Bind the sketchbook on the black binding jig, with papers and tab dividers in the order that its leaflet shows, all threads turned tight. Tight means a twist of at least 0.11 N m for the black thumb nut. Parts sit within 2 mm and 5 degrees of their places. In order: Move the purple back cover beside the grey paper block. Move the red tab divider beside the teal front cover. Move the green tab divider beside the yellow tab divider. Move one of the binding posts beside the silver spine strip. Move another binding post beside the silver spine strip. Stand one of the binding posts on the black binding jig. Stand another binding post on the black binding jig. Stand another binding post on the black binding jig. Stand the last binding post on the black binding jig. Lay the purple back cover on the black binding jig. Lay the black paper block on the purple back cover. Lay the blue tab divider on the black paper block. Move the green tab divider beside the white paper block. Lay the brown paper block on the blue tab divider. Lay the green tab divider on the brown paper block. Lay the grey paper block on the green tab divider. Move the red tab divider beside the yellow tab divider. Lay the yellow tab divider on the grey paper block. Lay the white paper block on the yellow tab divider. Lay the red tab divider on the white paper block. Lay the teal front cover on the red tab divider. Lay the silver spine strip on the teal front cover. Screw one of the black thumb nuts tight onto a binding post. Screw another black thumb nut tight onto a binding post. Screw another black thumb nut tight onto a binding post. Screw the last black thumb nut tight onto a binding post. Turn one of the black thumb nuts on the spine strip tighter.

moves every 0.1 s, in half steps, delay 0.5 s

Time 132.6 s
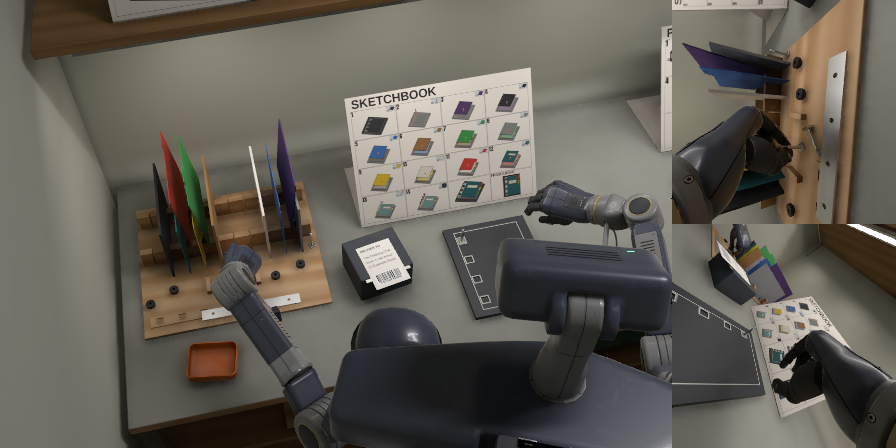C550 R595829523469583547415454525009t515530624i515564626m506544574r490540566l479539560e632807420 L431843499450582528452500412000t515460623i517447624m506457571r490460562l479461556e483825404

Lt501488496i502512495m500500497r500500497l501500497
Lt501490497i502510497
Lt501495499i501504499m500500497r500500497l501499497
Lm500500497r500500497l500500498
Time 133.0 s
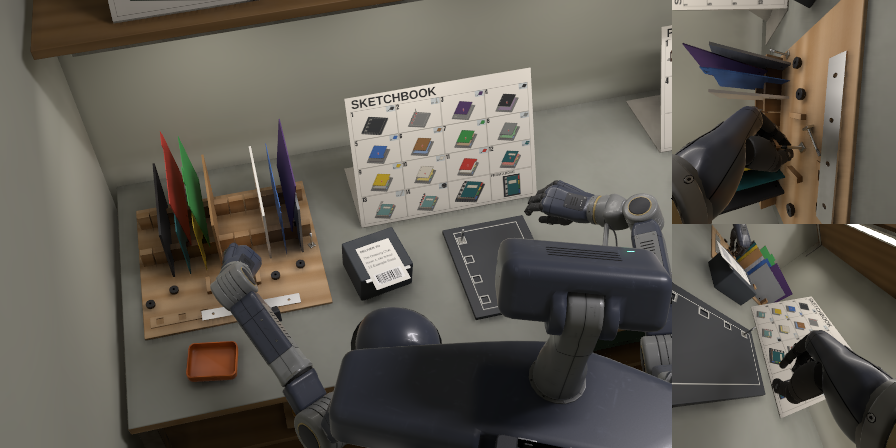C550 R595829523469583547415454525009t515530624i515564626m506544574r490540566l479539560e632807420 L431843499450582528452500412000t515460625i516447626m506457574r490460566l479461560e483825404

Lt500496498m500500497l500500498
Lt500497499i500502499m500500499r500500499l500500499
Lt500503499i499496500m500500502r500500502l500500502
Lt500509500i499489500m500500505r500499504l500500502
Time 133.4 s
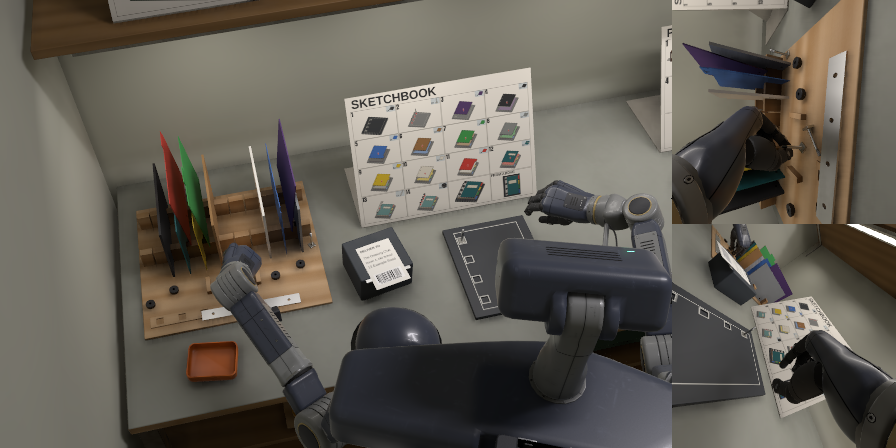C550 R595829523469583547415454525009t515530624i515564626m506544574r490540566l479539560e632807420 L431843499450582528452500412000t515458624i517448626m506457571r490460563l479461557e483825404

Lt500510500i498487501m500500505r500500504
Lt500507500i498487500l500500502
Li499495500r500500502
Li500499499l500500502
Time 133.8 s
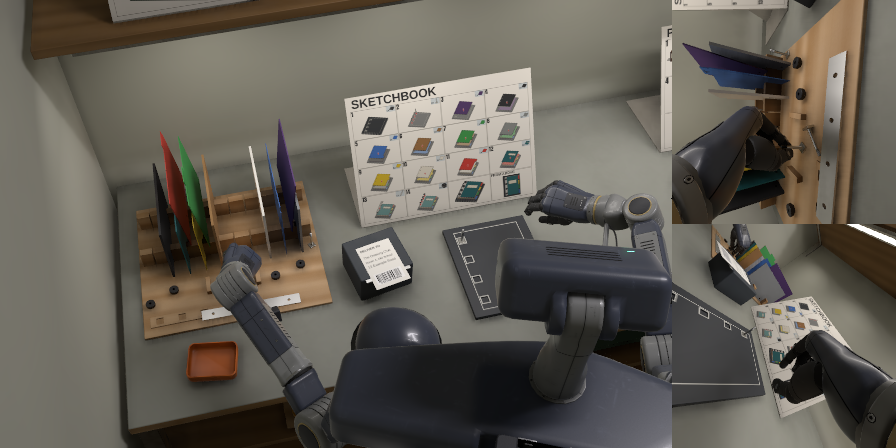C550 R595829523469583547415454525009t515530624i515564626m506544574r490540566l479539560e632807420 L431843499450582528452500412000t515460625i517449626m506457569r490460561l479460555e483825404

hold
hold
hold
hold
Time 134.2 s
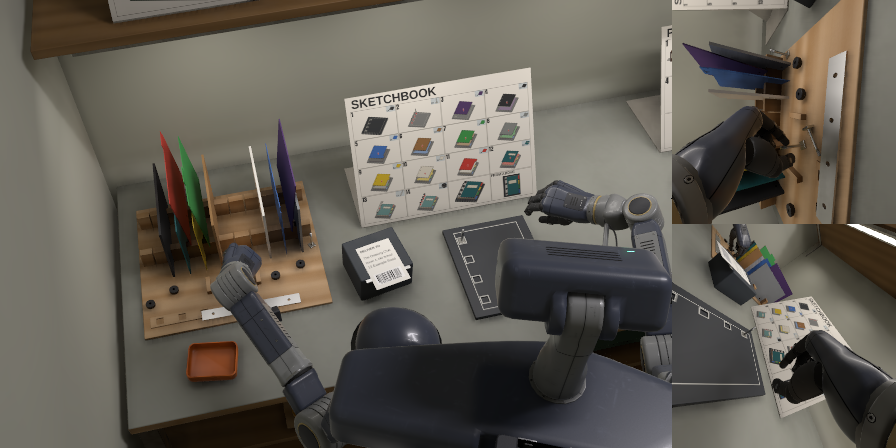C550 R595829523469583547415454525009t515530624i515564626m506544574r490540566l479539560e632807420 L431843499450582528452500412008t515469624i515436626m507457574r490460565l478461558e483825404

L505498495
L509498493
L509498491
L507496491
L505498495
L503498496
hold
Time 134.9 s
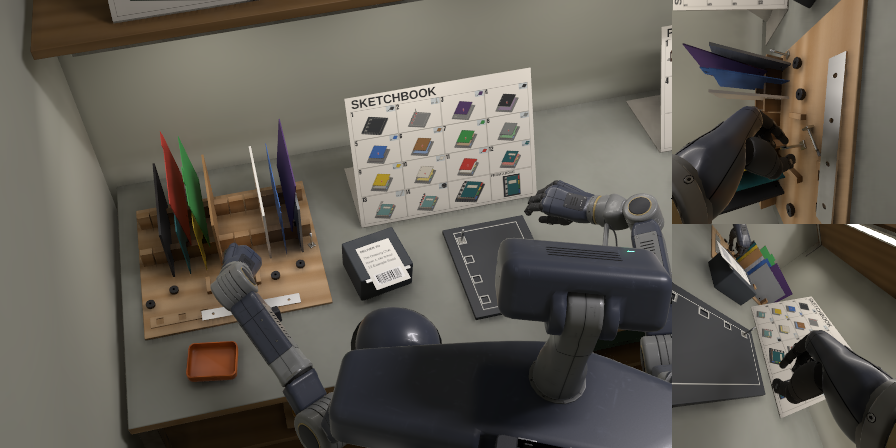C550 R595829523469583547415454525009t515530624i515564626m506544574r490540566l479539560e632807420 L432843498450582528452500412008t515470624i515437625m507457574r490460566l478461559e484826403

hold
Lt500497500i500503500
Lt500496500
Lt500496500i500504500
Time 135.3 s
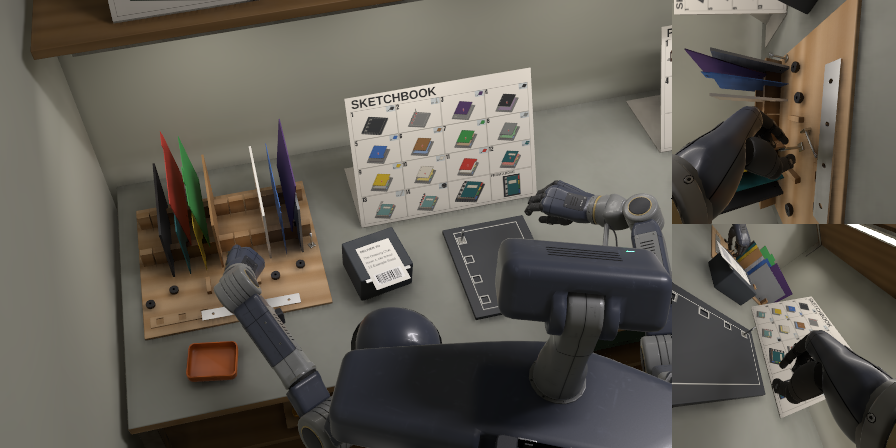C550 R595829523469583547415454525009t515530624i515564626m506544574r490540566l479539560e632807420 L433843497450582528452500412008t515470624i515437625m507457574r490460566l478461559e485826403

Lt500496500i500504500
Lt500499500i500501500
Lt501495499i501505499m500500499r500500499l501500499
Lt500499500i500501500m499500500r499500500l501500500
Lt500496499i500504499m500500499r500500499
Lt500493497i501508497m500500497r500500497l500500497
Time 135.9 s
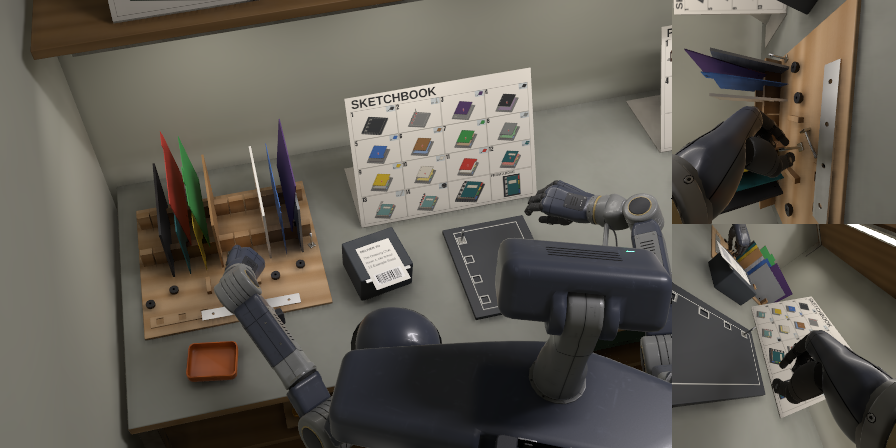C550 R595829523469583547415454525009t515530624i515564626m506544574r490540566l479539560e632807420 L433843497450582528452500412003t515466624i516440625m507457574r490460566l478461559e485826403

Lt501492497i502509497l500500497
Lm500500497r500500497
Lm500500497r500500497l501499498
Lm500500497l501499498
Lm500500497r500500497l501499498
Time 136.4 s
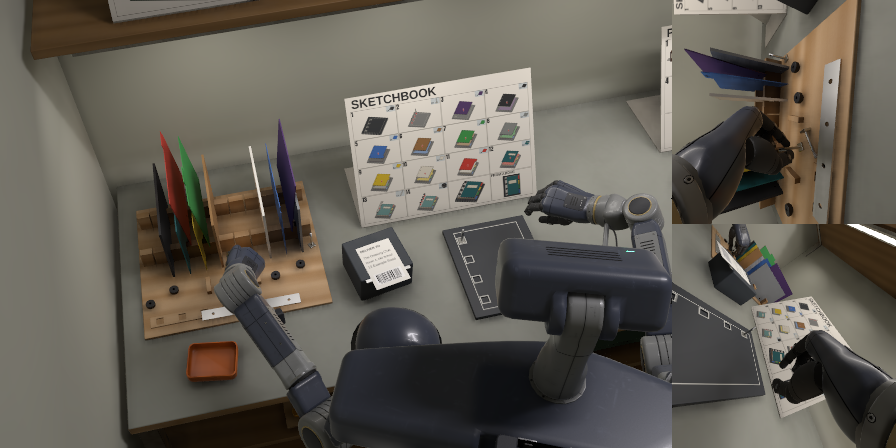C550 R595829523469583547415454525009t515530624i515564626m506544574r490540566l479539560e632807420 L433843497450582528452500412000t515461623i516445625m506457573r490460565l479461558e485826403

Lm500500497r500500497l500500498
hold
Li500506498m500500497r500499497l500500498
hold
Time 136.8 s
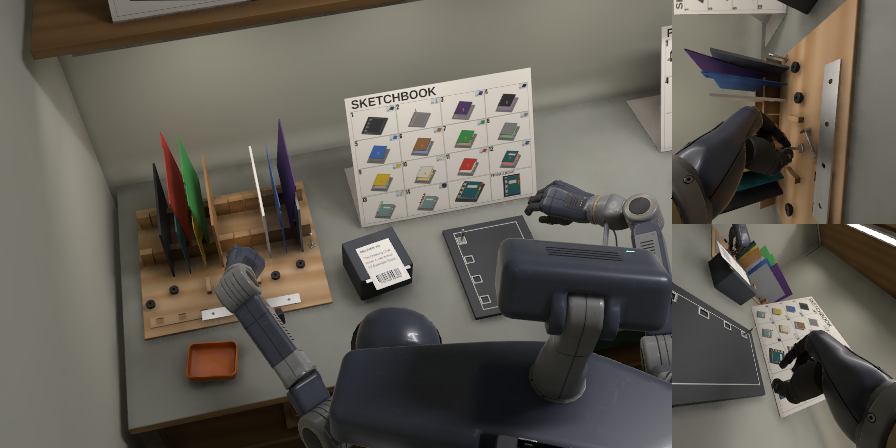C550 R595829523469583547415454525009t515530624i515564626m506544574r490540566l479539560e632807420 L433843497450582528452500412000t515461623i517446624m506456568r490460561l479460554e485826403

hold
L502484498m500499498r499499499l500499499
L502466498e484492501
L502444498
L512434498500502500500r500498499
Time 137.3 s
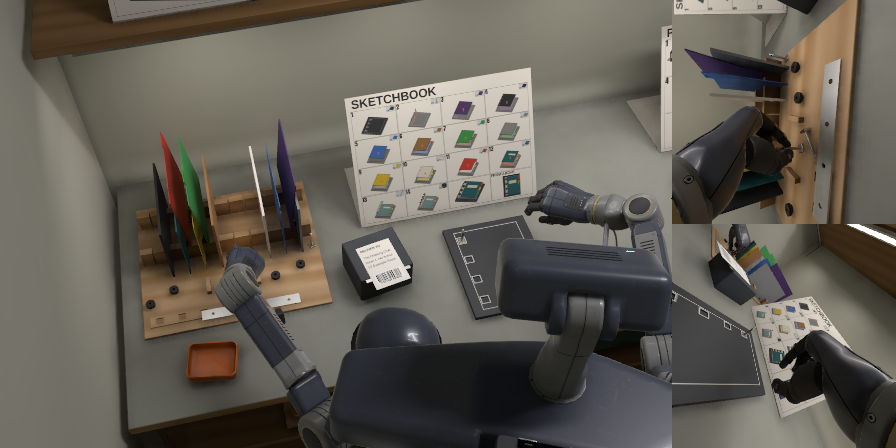C550 R595829523469583547415454525009t515530624i515564626m506544574r490540566l479539560e632807420 L433843497450582528452500412000t515461623i517445625m506456565r491459558l479460552e485826403

L546442501498506500500
L580460505496510501500
L598472507494512501500
L602476508494514501500
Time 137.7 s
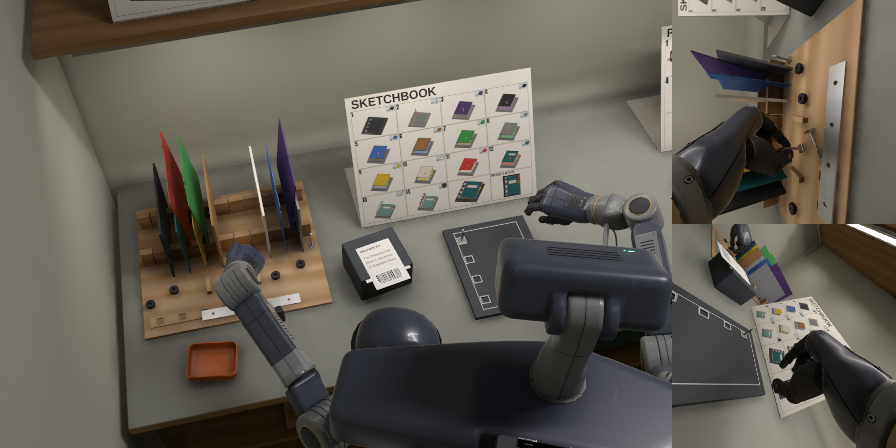C550 R595829523469583547414454524009t515530624i515564626m506544574r490540566l479539560e632806420 L433838497450582528452500412000t515461623i516445625m507455563r490458556l478459551e482825403

L602478506494514501500
L602480506494514499500
L600480508496514499500e499498516
L602478508496514501500
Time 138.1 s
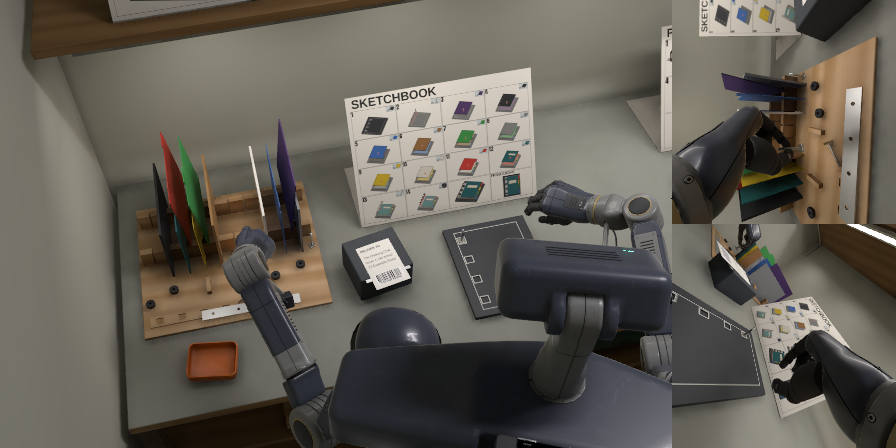C550 R595829523469583547415454525009t515530624i515564626m506544574r490540566l479539560e632806420 L445828498451582529447498415000t515461623i516445625m507455563r490457556l478459551e482825405

L602478506494512501500
L602478506494514499500
L602480506494514499500
L602482506494514501500
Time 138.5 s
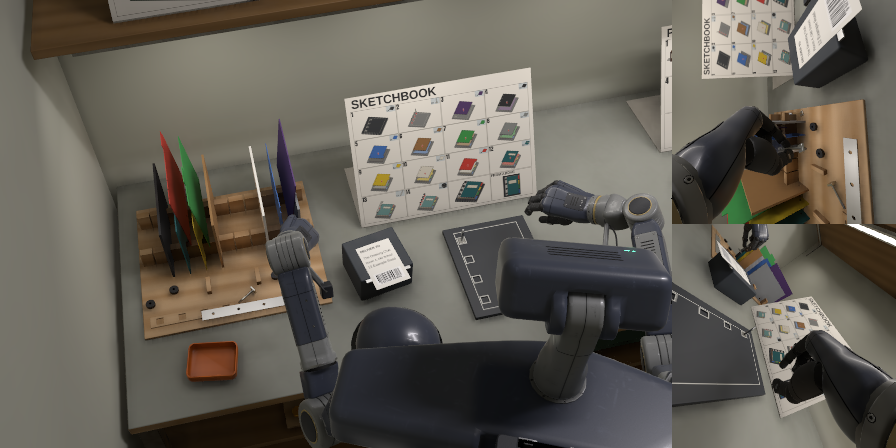C550 R595829523469583547415454525009t515530624i515564626m506544574r490540566l479539560e632807420 L468823500453583530438494421000t515461623i516445625m507455563r490457556l478459551e484825408

L602484508496514501500
L602490508496514499500
L602498506494514499500
L602504506494514501500e515480545
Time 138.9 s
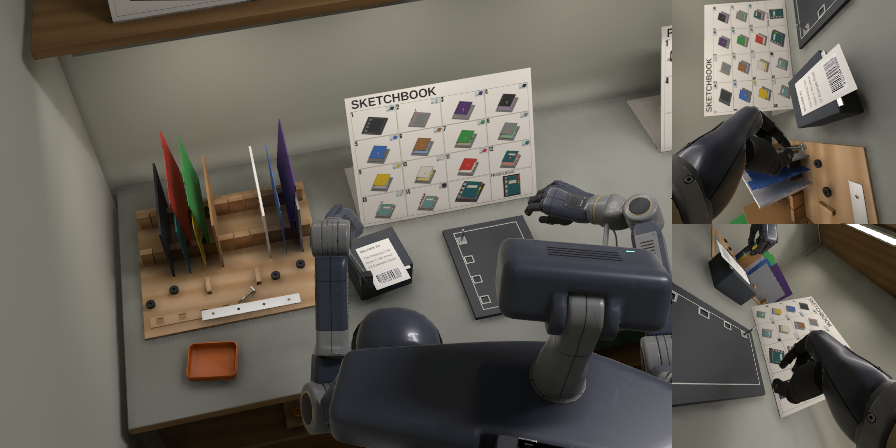C550 R595829523469583547415454525009t515530624i515564626m506544574r490540566l479539560e632807420 L491819502456584531431490429000t515461623i516445625m507455563r490457556l478459551e484823416

L602510506496514501500e518482541
L600518506496514499500
L600524506496514499500
L598526507496512499500
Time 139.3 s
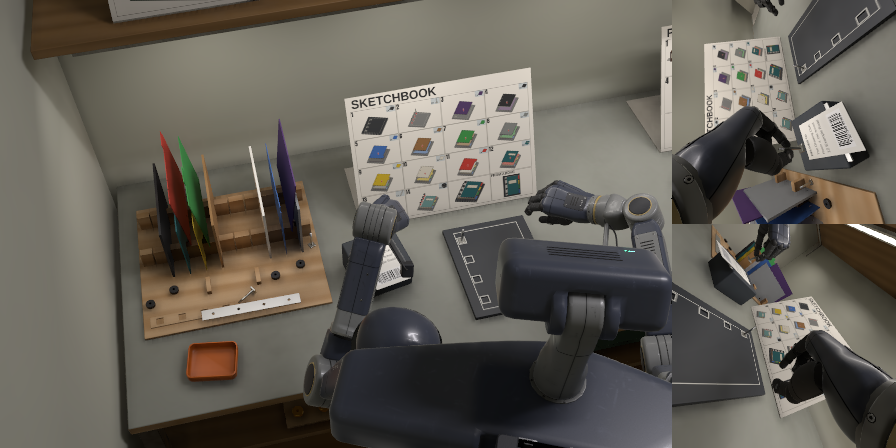C550 R595829523469583547415454525009t515530624i515564626m506544574r490540566l479539560e632807420 L513817504459585532424487437000t515461623i516445625m507455563r490457556l478459551e487819426

L598530507496512499500
L592532507496514499500
L571538509496512499500
L549544512498508500500
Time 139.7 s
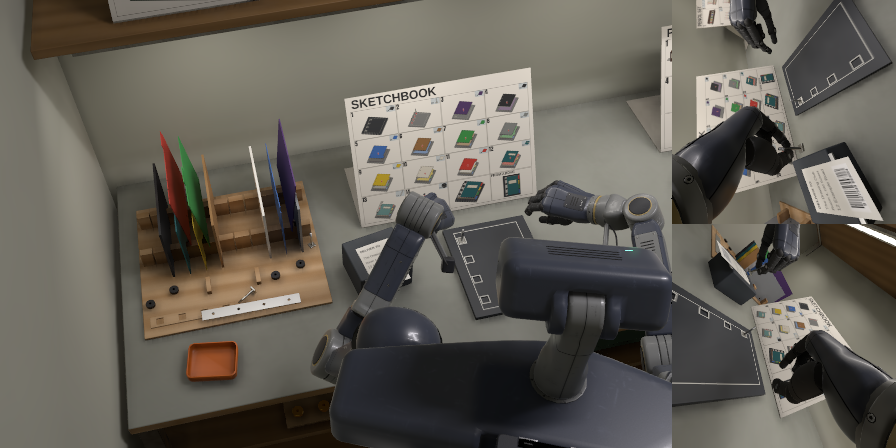C550 R595829523469583547415454525009t515530624i515564626m506544574r490540566l479539560e632807420 L536820506461586533418484445000t515461623i516445625m507455563r490457556l478459551e492816434

L522546512
L504546511
L498538510
L497530506
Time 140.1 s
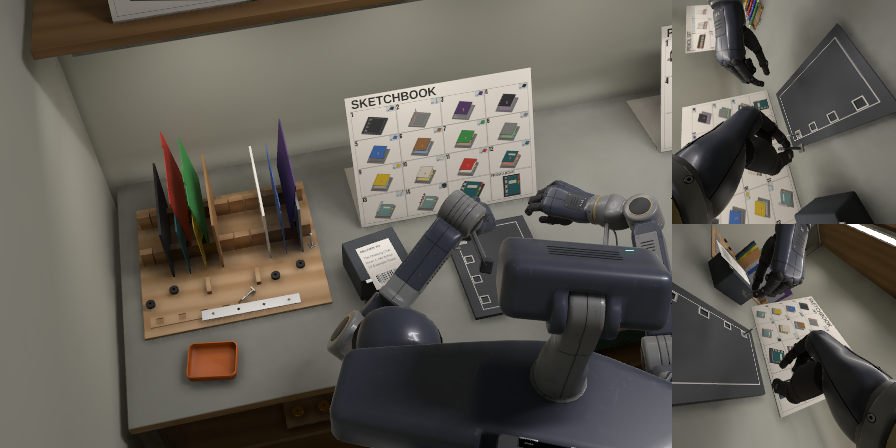C550 R596829523469583547415454525009t515530624i515564626m506544574r490540566l479539560e632807420 L557827508464587533413481454000t515461623i516445625m507455563r490457556l478459551e500814440

L497516504
hold
hold
hold
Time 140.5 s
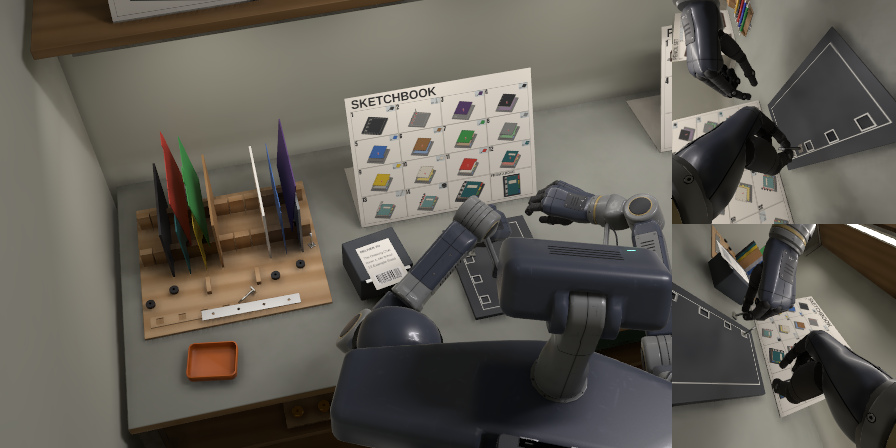C550 R595829523469583547415454525009t515530624i515564626m506544574r490540566l479539560e632807420 L561837511465588533412481456000t515461623i516445625m507455563r490457556l478459551e502815438

hold
hold
hold
L498498498
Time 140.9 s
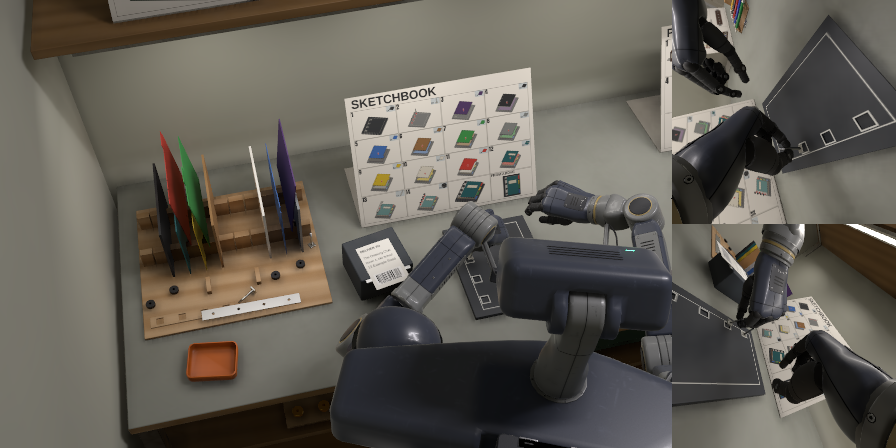C550 R595829523469583547415454525009t515530624i515564626m506544574r490540566l479539560e632807420 L561841512465588533412481456000t515461623i516445625m507455563r490457556l478459551e502816438

hold
L498500498
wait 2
L496500497503502494500
L494502497504502490500
L496502499503502492500
L498504500
L500504498
L500504498
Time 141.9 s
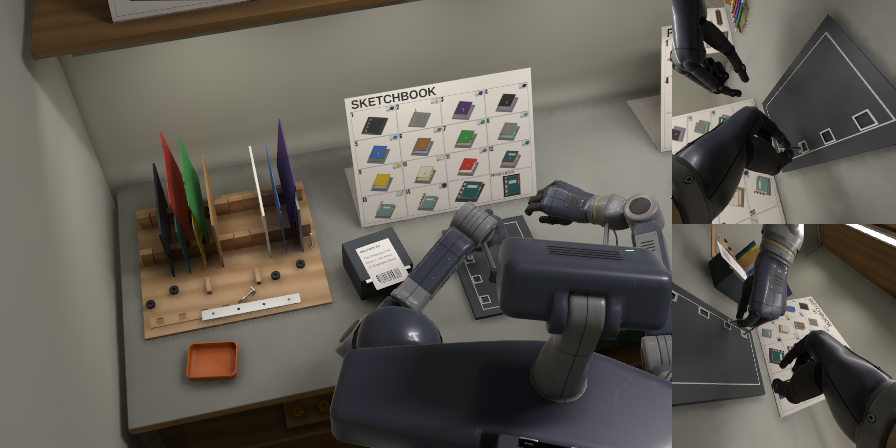C550 R596829523469583547415454525009t515530624i515564626m506544574r490540566l479539560e632807420 L561841512465588533412482457000t515461623i516445625m507455563r490457556l478459551e501817436

L502502500
L504500501
L504498503
L502500502
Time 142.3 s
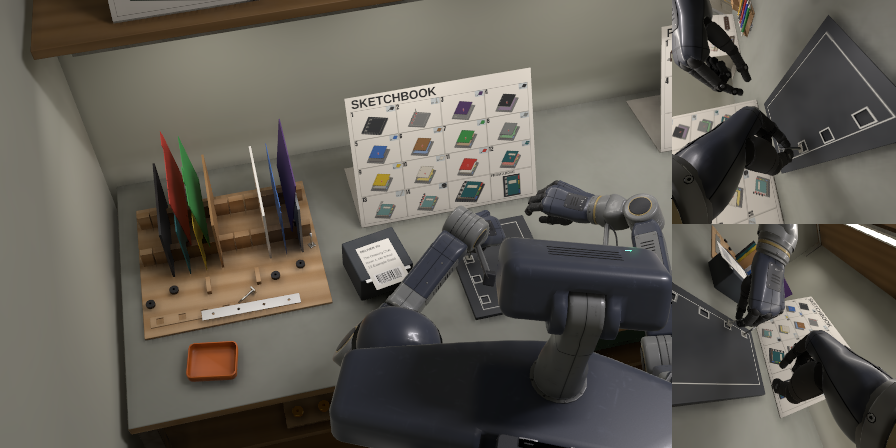C550 R595829523469583547415454525009t515530624i515564626m506544574r490540566l479539560e632807420 L560842512470589535411487457000t515461623i516445625m507455563r490457556l478459551e500818434

hold
L500502498502500498500
L497504493511500494500t501494499i501507497
L494504489520500487500e484528451
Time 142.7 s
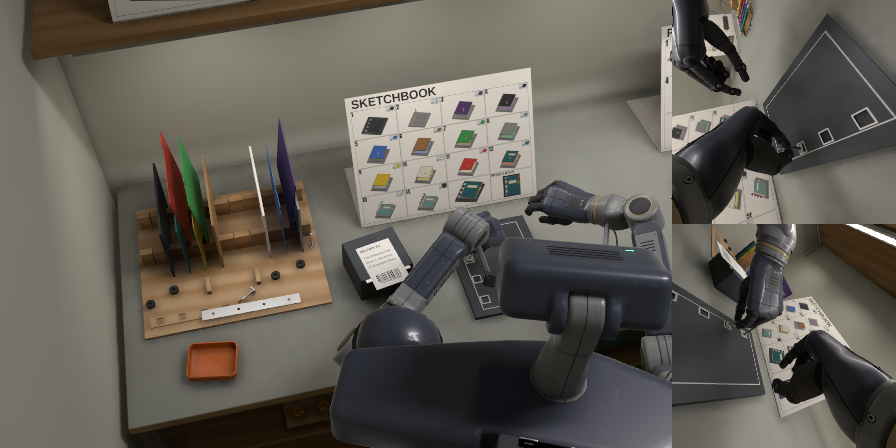C550 R595829523469583547415454525009t515530624i515564626m506544574r490540566l479539560e632807420 L561842512470588535411486457000t515461623i516445625m507455563r490457556l478459551e500818435

L492502485523500483500
L492502487523500485500
L495502493516500490500
L499500496t502493498
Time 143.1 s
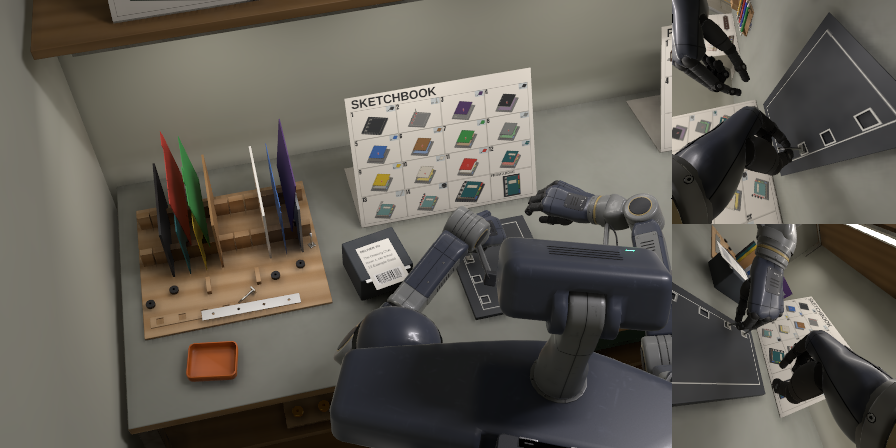C550 R596829523469583547415454525009t515530624i515564626m506544574r490540566l479539560e632807420 L561843513471588537410488457000t515461623i516445625m507455563r490457556l478459551e500819432

hold
hold
hold
Lt501494498i501505499
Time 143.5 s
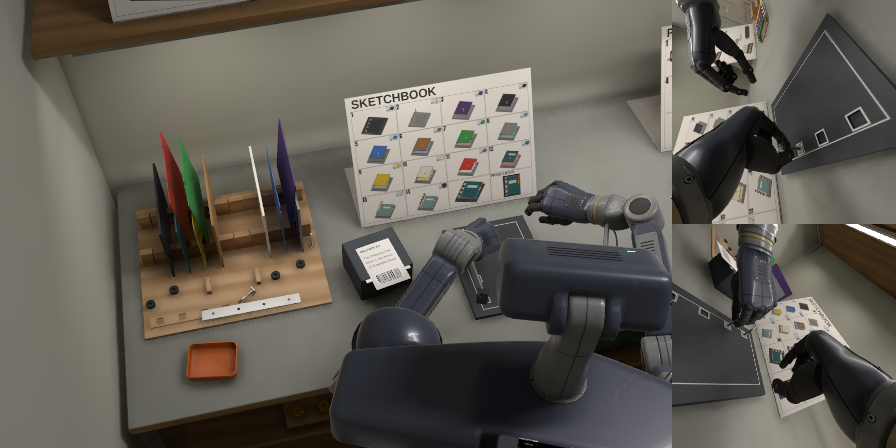C550 R595829523469583547415454524009t515530624i515564626m506544574r490540566l479539560e632807420 L560843511480584551410505456000t515462624i516446624m507455563r490457556l478459551e498825420

Lt500498499i500502499
Lt500501500i500499500
Lt500502500i500498499
Lt500503500i499497500
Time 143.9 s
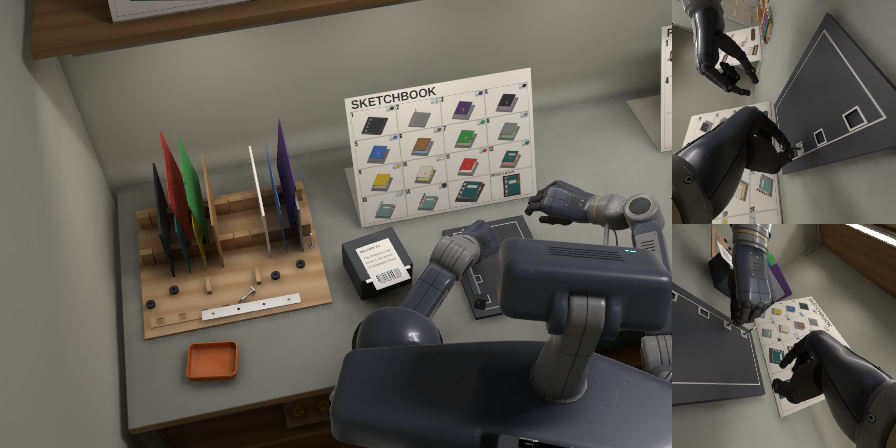C550 R595829523469583547415454525009t515530624i515564626m506544574r490540566l479539560e632807420 L560843511481583552410506457000t516462624i516446624m507455563r490457556l478459551e498826419

Lt500504500i499497500
Lt500504500m500500501r500501501l500500501
Li500497501m500501505r500502504l500501503
Lt500502500i500496501m500501504
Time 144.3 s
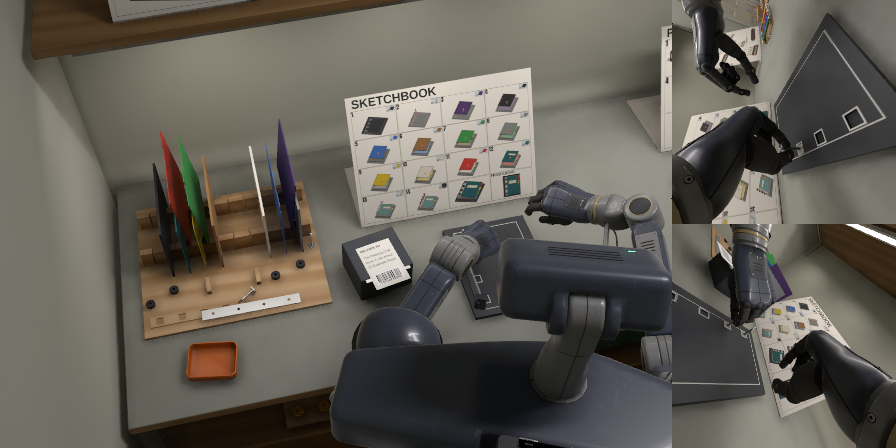C550 R595829523469583547415454525009t515530624i515564626m506544574r490540566l479539560e632807420 L560843511481583552410506457000t515463624i516445624m507455563r490457556l478459551e498826419

Lm500501507r500502506l501502506
L500496498i499498500r500500504l500501504
L501486494i499499500m500499504r500500503l500500503
L504470488t500501500m500500502r500500502l500500502
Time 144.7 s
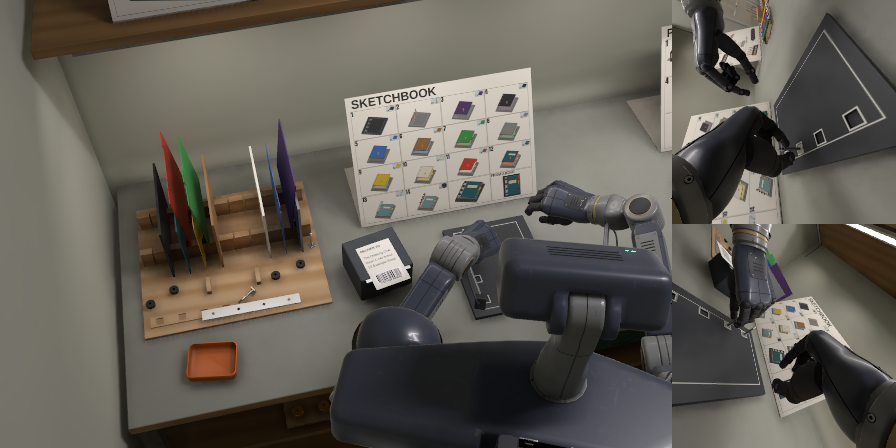C550 R595829523469583547415454525009t515530624i515564626m506544574r490540566l479539560e632807420 L560843511481583552410506457003t515467624i516442624m507455563r490457556l478459551e498826419

L507446481m500500502r500501503
L501430478500498502500m499500502r500500502
L469436489500488502500m499500502r500500502l501500501
L432452505498476502500
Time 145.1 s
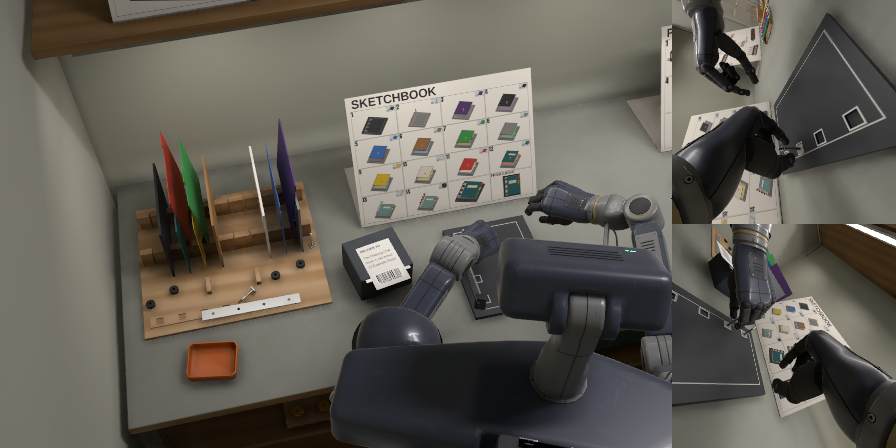C550 R595829523469583547415454525009t515530624i515564626m506544574r490540566l479539560e632807420 L560843511481583552410506457006t515468624i516438625m507457571r490459563l478461557e498825420

L410466516498470502500m500500501
L403476521500468502500
L402480521500468502500
L400480521499468504500e481492505
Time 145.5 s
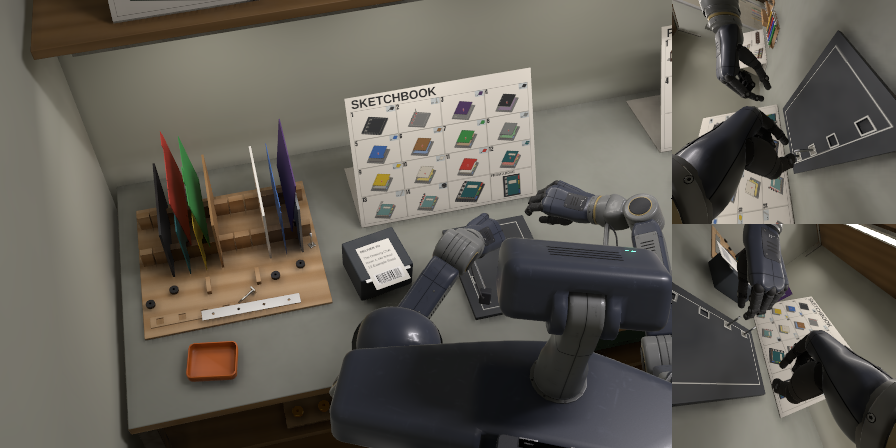C550 R596829523469583547415454525009t515530624i515564626m506544574r490540566l479539560e632807420 L560831507479583551411506455007t515469624i515437625m506456573r490460565l478461559e498824423

L400484521499468504500e478490509
L399488522500468502500
L399496522500468502500
L399500522499466504500
